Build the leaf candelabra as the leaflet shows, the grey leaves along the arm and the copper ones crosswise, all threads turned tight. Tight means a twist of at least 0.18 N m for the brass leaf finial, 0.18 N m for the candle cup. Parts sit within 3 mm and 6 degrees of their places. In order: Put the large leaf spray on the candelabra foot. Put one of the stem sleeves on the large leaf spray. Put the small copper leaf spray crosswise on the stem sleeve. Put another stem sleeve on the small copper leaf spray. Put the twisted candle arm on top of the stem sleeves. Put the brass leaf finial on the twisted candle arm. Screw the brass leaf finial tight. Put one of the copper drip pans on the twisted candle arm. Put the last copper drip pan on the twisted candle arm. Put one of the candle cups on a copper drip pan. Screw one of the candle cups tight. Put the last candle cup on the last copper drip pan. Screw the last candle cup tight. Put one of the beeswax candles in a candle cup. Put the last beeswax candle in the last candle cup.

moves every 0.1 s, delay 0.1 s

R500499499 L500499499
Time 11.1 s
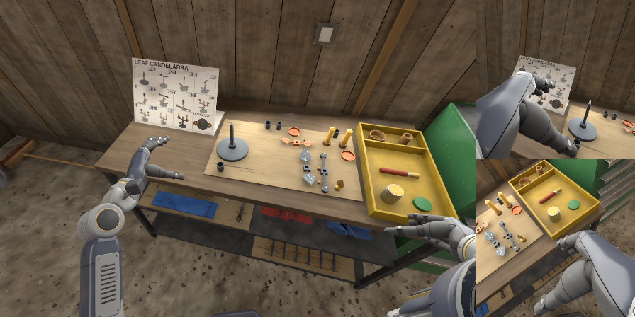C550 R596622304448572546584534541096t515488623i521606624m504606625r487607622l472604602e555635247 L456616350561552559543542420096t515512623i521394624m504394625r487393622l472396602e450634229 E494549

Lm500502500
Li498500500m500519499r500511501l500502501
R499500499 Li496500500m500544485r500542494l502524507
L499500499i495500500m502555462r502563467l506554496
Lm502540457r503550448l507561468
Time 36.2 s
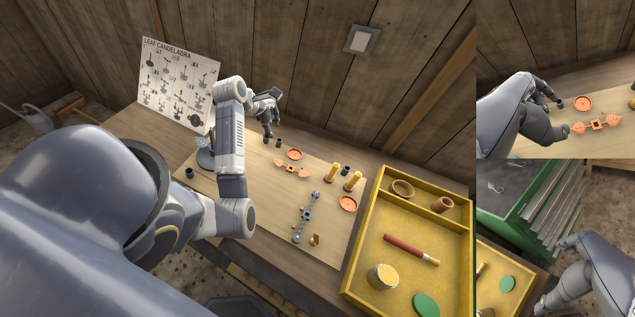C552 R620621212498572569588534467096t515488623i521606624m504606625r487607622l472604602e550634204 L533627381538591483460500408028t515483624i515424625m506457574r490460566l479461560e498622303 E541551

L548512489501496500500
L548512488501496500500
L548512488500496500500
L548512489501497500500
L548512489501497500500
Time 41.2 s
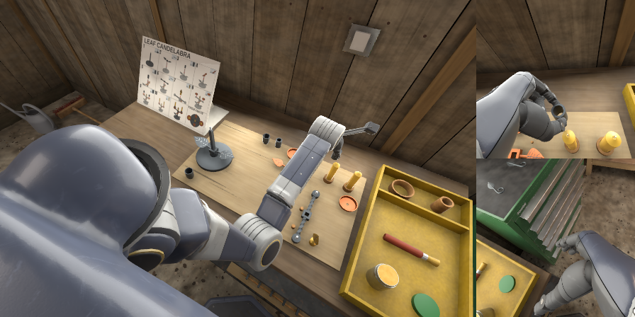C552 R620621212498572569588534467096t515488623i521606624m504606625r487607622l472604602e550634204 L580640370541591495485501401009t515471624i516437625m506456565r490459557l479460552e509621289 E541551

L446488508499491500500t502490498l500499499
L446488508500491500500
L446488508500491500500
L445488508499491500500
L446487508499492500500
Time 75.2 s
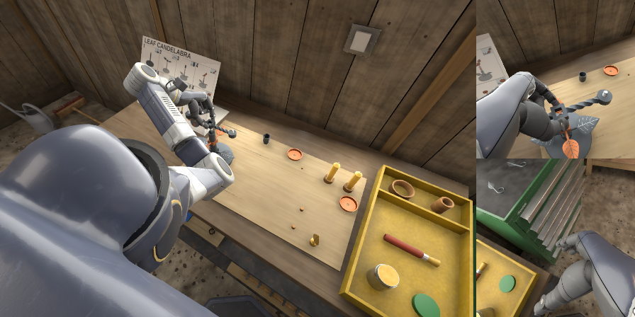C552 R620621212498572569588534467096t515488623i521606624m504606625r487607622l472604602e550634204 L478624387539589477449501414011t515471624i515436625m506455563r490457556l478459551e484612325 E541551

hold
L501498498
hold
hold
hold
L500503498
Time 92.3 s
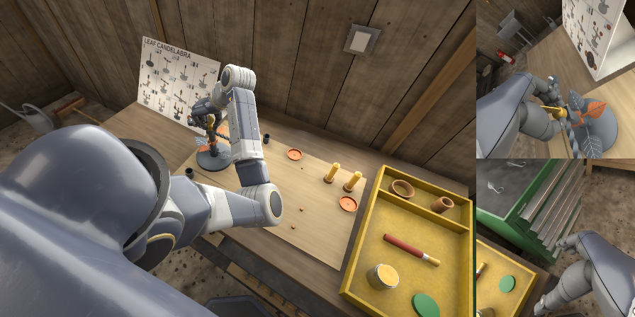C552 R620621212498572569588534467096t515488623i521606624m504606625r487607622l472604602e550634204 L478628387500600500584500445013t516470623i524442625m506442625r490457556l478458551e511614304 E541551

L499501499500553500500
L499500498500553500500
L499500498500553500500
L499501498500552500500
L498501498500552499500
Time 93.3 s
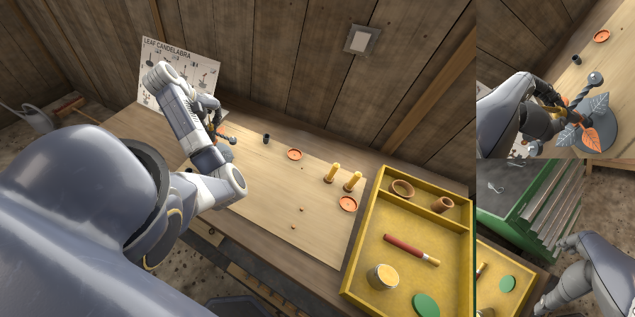C552 R620621212498572569588534467096t515488623i521606624m504606625r487607622l472604602e550634204 L479628387499600500421499438013t516470623i524442625m506442625r490457556l478458551e492614320 E541551

L498500499500514500500t499489498i499507498
L497499500500514500500e488497508
L497499500501514500500e470506503
L498500499501514500500e457511499
L498500499500517500500e452506500
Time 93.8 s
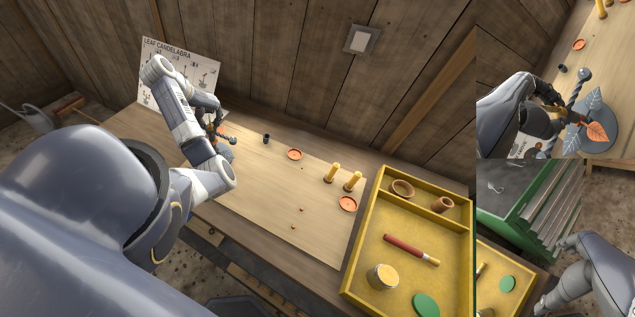C552 R620621212498572569588534467096t515488623i521606624m504606625r487607622l472604602e550634204 L478628387500600500407500463013t517469624i524441626m506442625r490457556l478458551e483614324 E541551

L498500499500522500500e450499504
L498500499500524500500t497490497i498508497e453492507
L498500499500524500500e459487509
L498500499500528499500e461480512
L498500499500535499500e460470517
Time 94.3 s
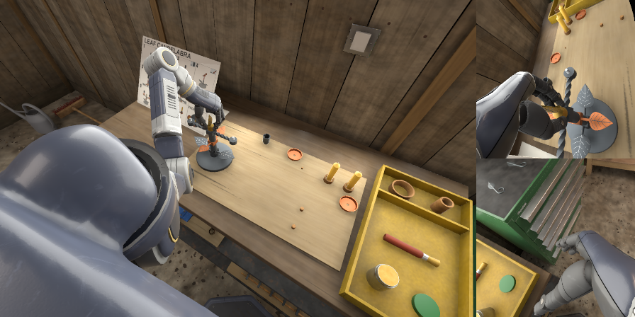C552 R620621212498572569588534467096t515488623i521606624m504606625r487607622l472604602e550634204 L479628387499600500400499502013t516469624i524441625m506442625r490457556l478458551e459613326 E541551

L498500500500540500500e463459521
L498500500500540500500e472453523
L498500500500539500500e482449524
L497500500500534500500e492453521
L497500500500518499500
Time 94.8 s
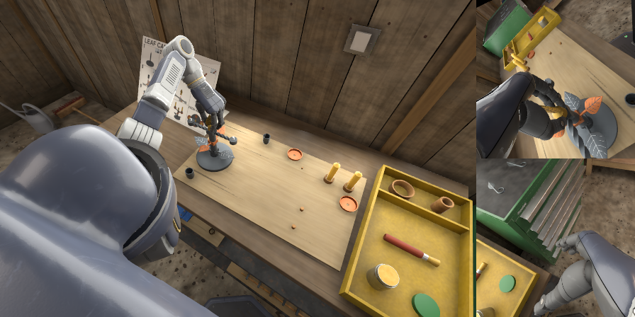C552 R620621213498572569588534467096t515488623i521606624m504606625r487607622l472604602e550634204 L479628387499600500427499568013t516470624i524442625m506442625r490457556l478458551e443591337 E541551

L497500500500505499500
L498500500500501500500
hold
Lt499493498i499505498m500505498
Lt500498500i500501500m500501500
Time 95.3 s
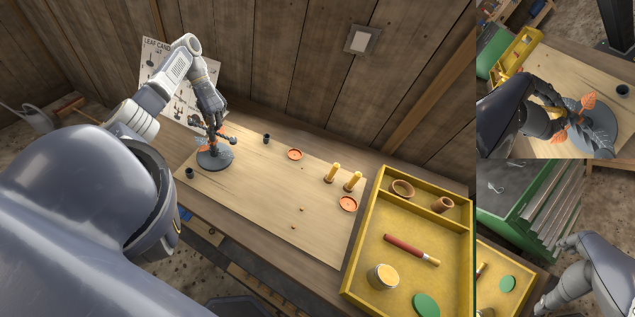C552 R620621213498572569588534467096t515488623i521606624m504606625r487607622l472604602e550634204 L479628387500600500439500579013t515470624i524441625m506441626r490457556l478458551e442585340 E541551

Lt500501500i500499500m500499500
L498500500t500503500i500498500m500498500
Lt500504500i500497500m500497500
Lt500505500i500494500m500493500r500500501l500500501
Lt500507500i500488499m500488499r500500503l501502503
Lt500504500i499491499m500489499r500501503l501503504
Li499495500m500495500r500502506l500501504
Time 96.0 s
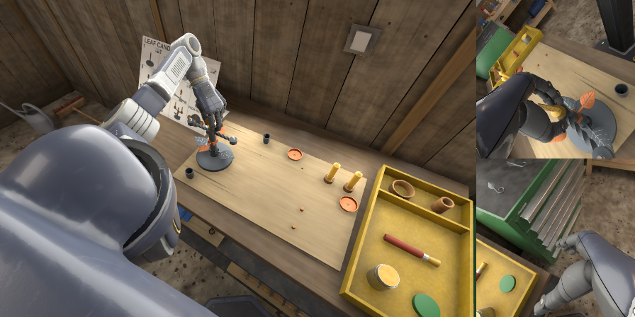C552 R620621212498572569588534467096t515488623i521606624m504606625r487607622l472604602e550634204 L478628387500600500439500579028t515476624i525433625m506433625r490457557l478458552e443584339 E541551

Lm501500500r500501504l500500503
L500499499500498500500m500502500r500500504l500500503e497496500
L500499499500492500500i500501500r500500502e491497497
L499498499500481500500m500501500r500500502l500500502
L499499499500465500500r500500502e474516479
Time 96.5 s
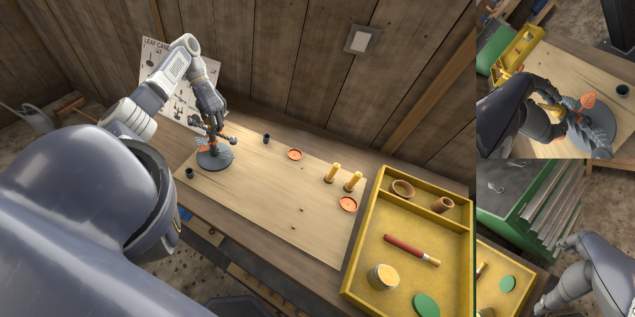C552 R620621212498572569588534467096t515488623i521606624m504606625r487607622l472604602e550634204 L478628387500600500435500576034t515478624i524428625m506428625r490459564l478460558e440584339 E541551

L499499499501452500500
L500499498501447500500r500501501l501501501
L500499498500447500500
L501499498500447499500
L501499499501446499500
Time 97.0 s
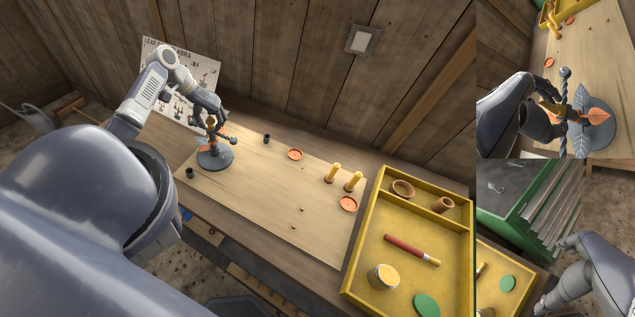C552 R620621212498572569588534467096t515488623i521606624m504606625r487607622l472604602e551634204 L478628387499600500400499500034t515478624i524429625m506429625r490460566l479461559e427598322 E541551

L500499499500446500500
L500499498500447500500
L501499498500447500500
L501499499500447500500
L501499499500447500500e518509505
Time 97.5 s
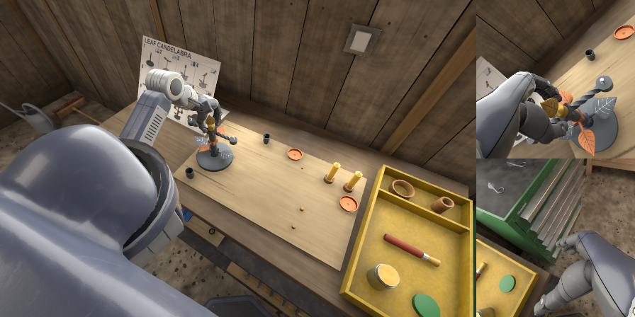C552 R620621213498572569588534467096t515488623i521606624m504606625r487607622l472604602e551634204 L478628387500600500449500414034t515478624i524429625m506429625r490460566l479461559e428612307 E541551

L500500499500447501500
L500500499500446501500
L500501498499448501500e524492531
L500501498499453501500
L500499499499457501500e521485532
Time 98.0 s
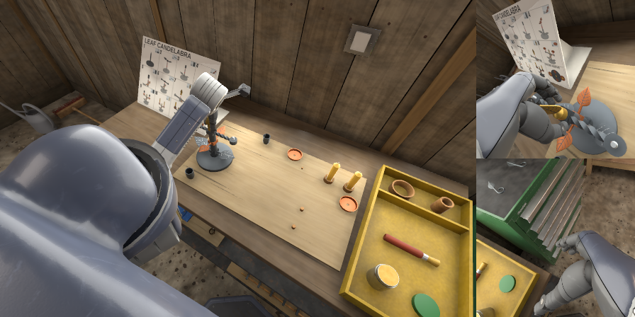C552 R620621213498572569588534467096t515488623i521606624m504606625r487607622l472604602e550634204 L478628387501600500546500411034t515478624i524429625m506429625r490460566l479461559e440614315 E541551

L505498501500468500500e496460539
L502498500499479501500e473437539
L493500497498484501500e480450526
L494500496499487500500e494471515
L499500498499488500500e500475514
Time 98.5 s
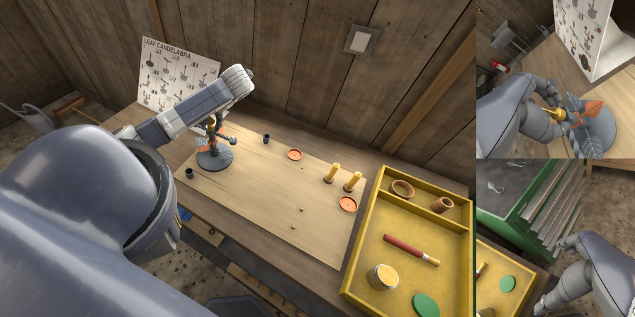C552 R620621212498572569588534467096t515488623i521606624m504606625r487607622l472604602e550634204 L478628387500600501586500448034t515478624i524429625m506429625r490460566l479461559e437594332 E541551

L501499499499488500500e502474514
L500499499499489500500e502477511
L500499499499489500500e504479510
L499499499500488500500e505482509
L499499499500479500500e511474513
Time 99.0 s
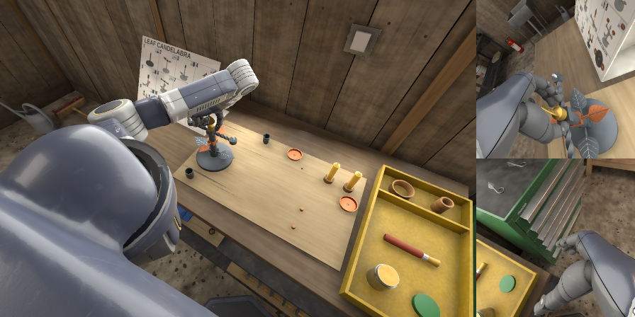C552 R620621212498572569588534467096t515488623i521606624m504606625r487607622l472604602e550634204 L478628387500600500595500469034t515478624i524429625m506429625r490460566l479461559e438581338 E541551

L500499498500462500500e521461518
L500498499500451500500e530460519
L500498499500447500500e530469514
L500498499500459499500e522481509
L500498499500481499500
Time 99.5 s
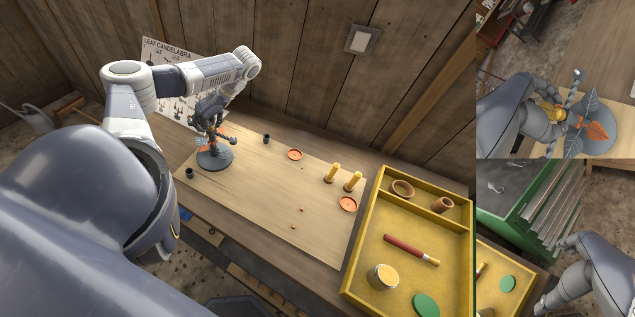C552 R620622212498572569588534467096t515488623i521606624m504606625r487607622l472604602e550634204 L478629387499600500591501540034t515478624i524429625m506429625r490460566l479461559e449564346 E541551

hold
L500500498500500500500
hold
Lt500495500i500505500m500505500
L500499499
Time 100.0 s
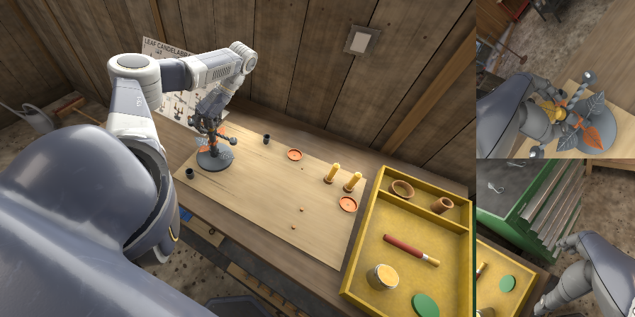C552 R620622212498572569588534467096t515488623i521606624m504606625r487607622l472604602e550634204 L478629387500600500583500555034t515478624i524429625m506429625r490460566l479461559e451563347 E541551

Li500505500m500505500
Lt500496500i500505500m500505500
Lt500496500i500505500m500505500
Lt500496500i500505500m500505500
Lt500496500i500505500m500505500
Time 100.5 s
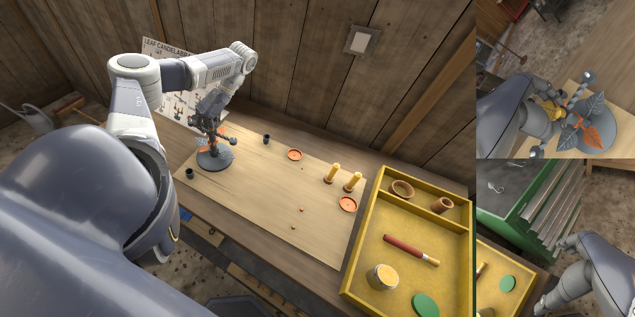C552 R620622212498572569588534467096t515488623i521606624m504606625r487607622l472604602e550634204 L478628387500600500583500555019t515471624i524437625m506437625r490460566l479461559e451563347 E541551

Lt500501500i500505500m500499500
Li500505500m500499500
hold
Lt501493499i499502499m500505499
Lt501490498i499503498m500506498r500500497l500500498
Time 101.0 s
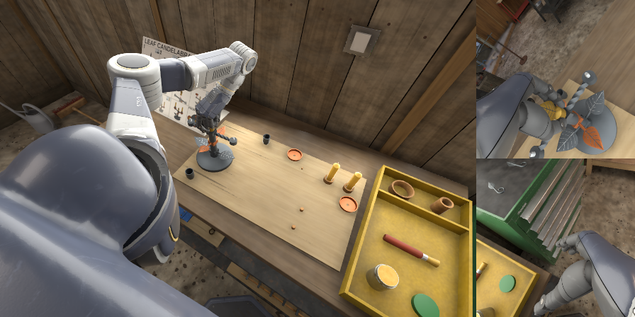C552 R620622212498572569588534467096t515488623i521606624m504606625r487607622l472604602e550634204 L478628387500600500583500555016t515471624i524443626m506437626r490460566l479461559e451563347 E541551

L500499499500511500500t501493498m500505498e498487500
L500499499500532500500t500493498r500500497l501500497e496469499
L499499498500546500500t500492498i499504499m499505498r500500497e487468495
L499499498500549500500t499491498i499505499m499505498l501499497
L499499498500550500500t499489497i499506498m500505498r500500497e478480490
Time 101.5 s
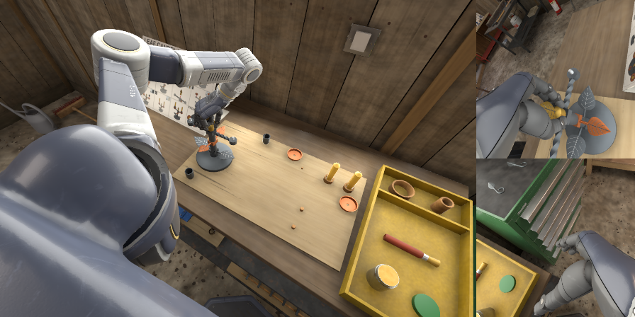C552 R620621212498572569588534467096t515488623i521606624m504606625r487607622l472604602e550634204 L478628387500600500600500507013t517469624i524442625m506440625r491460562l479461556e448553346 E541551

L499499498500550500500t498488497m500505498r500500497l500500498
L499499498500550500500t498487496l500500498
L498499498500550500500t497487496r499499498l500500498
L497499498500550500500r499499498l500499498
L497499498500550500500e464489472
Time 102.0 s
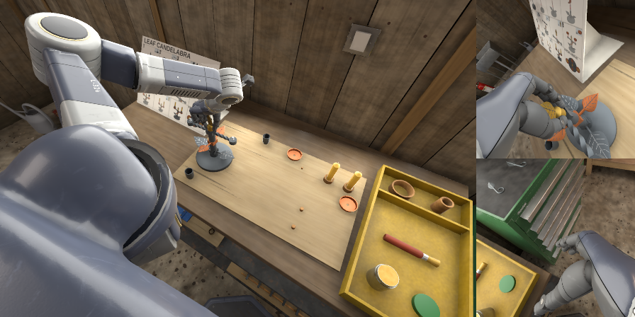C552 R620621212498572569588534467096t515488623i521606624m504606625r487607622l472604602e550634204 L478628387500600500562500422012t517468624i524443625m506440625r490460558l479460553e432544338 E541551

L497499498501547500500
L496499499501543500500t496488496r500499499l500499499
L496499499500540500500e475500475
L496499500500533500500e484499482
L496499500500527499500t496490497i498507498m500507498r500498499l500499500e492494488
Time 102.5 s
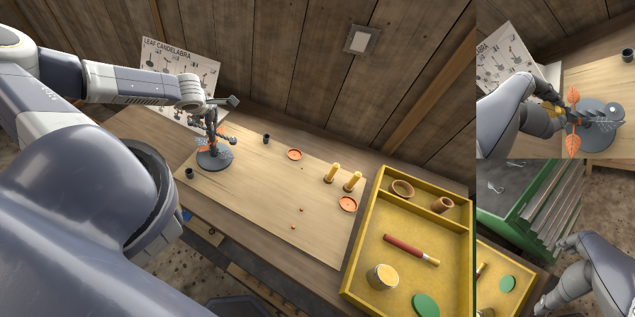C552 R620621212498572569588534467096t515488623i521606624m504606625r487607622l472604602e550634204 L479628386500600499483499401012t517467624i524442625m506438625r490459556l478459551e416540324 E541551

L495499501500524500500e493497491
L495499501501523500500
L495499501501523500500
L495499502500523500500e486530492
L495499502500523500500
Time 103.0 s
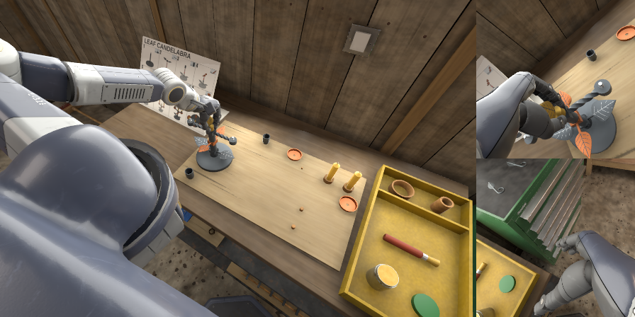C552 R620622213498572569588534467096t515488623i521606624m504606625r487607622l472604602e550634204 L479628386499600500440500420013t516468624i524442626m507439626r490457556l478458551e412541319 E541551

L496499502500523500500
L496499502500527500500t495489497m499507497
L496499502500533499500
L496499503500538499500e512529515
L496499503500543500500e520518524
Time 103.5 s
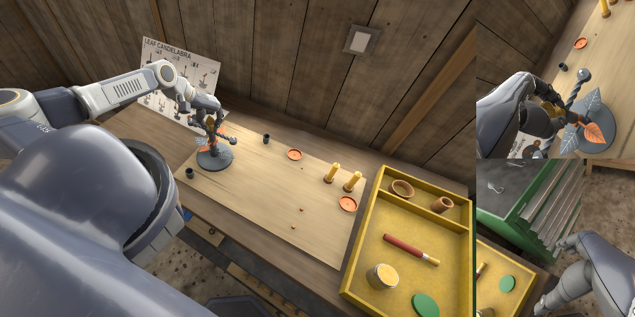C552 R620622213498572569588534467096t515488623i521606624m504606625r487607622l472604602e550634204 L479628386500600500407500463012t516468624i524442626m506439626r490457556l478458551e408562318 E541551

L497499503500547500500e529513532
L497499503500550500500
L498499503500550500500e542499537
L499499503500550500500
L499499502500547500500
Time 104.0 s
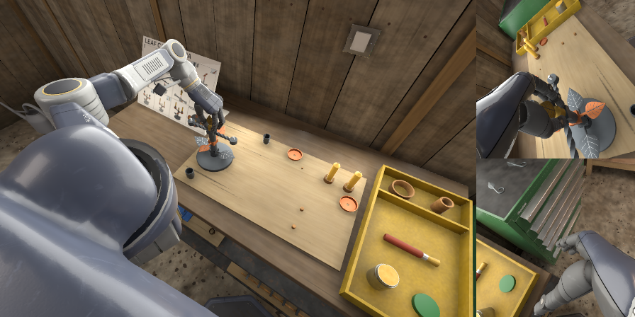C552 R620621213498572569588534467096t515488623i521606624m504606625r487607622l472604602e550634204 L478628387500600501415500552012t516467624i524441626m506438626r490457556l478458551e424567334 E541551

L500499502499529500500
hold
hold
hold
Lt496493497i499506498m500506497
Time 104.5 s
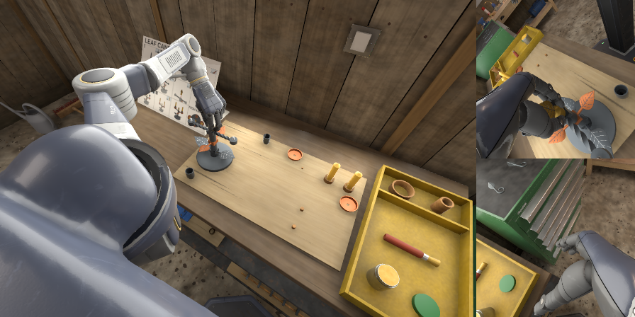C552 R620621213498572569588534467096t515488623i521606624m504606625r487607622l472604602e551634204 L478628387500600500439500579012t515467624i524441626m506438626r490457556l478458551e437567342 E541551

Lt499498499i500502499m500502499
Lt500501500i500499500m500499500
Lt500502500i500498500m500498500
Lt500503500i499497500m500497500
Lt500504500i499497500m500496500
Lt500508500i500489499m500492500r500502504l501502503
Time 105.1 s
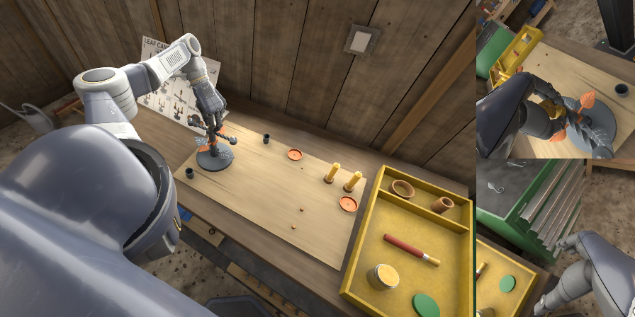C552 R620621213498572569588534467096t515488623i521606624m504606625r487607622l472604602e550634204 L478628387500600500438500579018t515469624i524438626m506435626r490457556l478458551e437567342 E541551

Li500489498m500494499l500501503
Li500493499m500497499r500502507l500501504
Li500499500r500500504l500501502
Li500502501r500500504l501502504
Lr500500502
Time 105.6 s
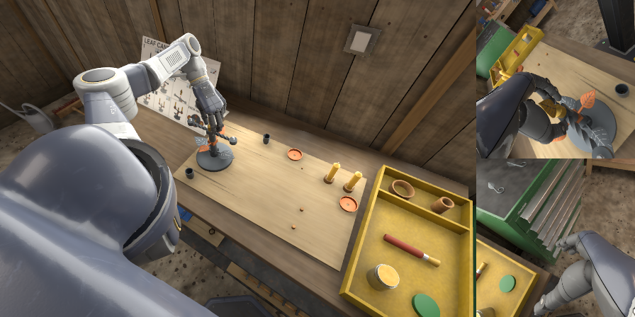C552 R620621212498572569588534467096t515488623i521606624m504606625r487607622l472604602e550634204 L478628387500600500438500579034t515477624i524427625m506428625r490459562l478460555e437567341 E541551

Lr500500502e501510499
Lr500500502l500500502e502518498
Le503518498
Lr500501501e504516499
Le505515499
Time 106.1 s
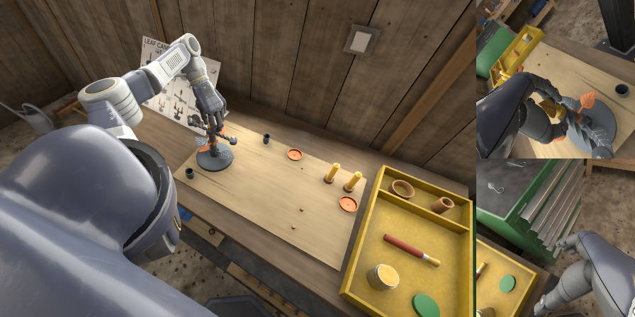C552 R620621212498572569588534467096t515488623i521606624m504606625r487607622l472604602e550634204 L478628387500600500438500578034t515477624i524429626m506428625r490459566l479461559e438573341 E541551

L501498499500495500500
L502498499500487500500
L502499499501472501500
L501499499501456501500
L499498498500448500500
